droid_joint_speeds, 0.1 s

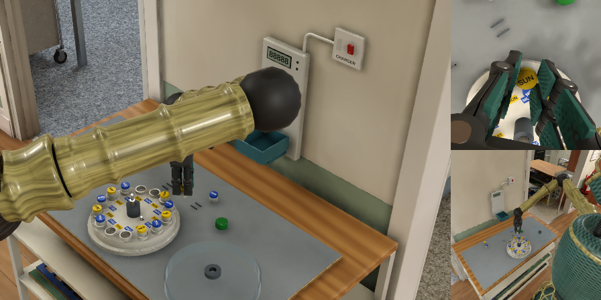R joints 107 37 50 111 -87 -58 -56, 676 -151 126, 0 -1 -100, -83 -55 1, 21. Torso joints 703. Base. Camera -396 -1066 1243, 66 48 -58, 60 -80 2

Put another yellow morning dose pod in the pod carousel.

[-0.07, -0.43, 0.13, -0.04, 0.02, 0.02, 0.56, 0.86, 0.000, 0.000, 0.000, 0.00]
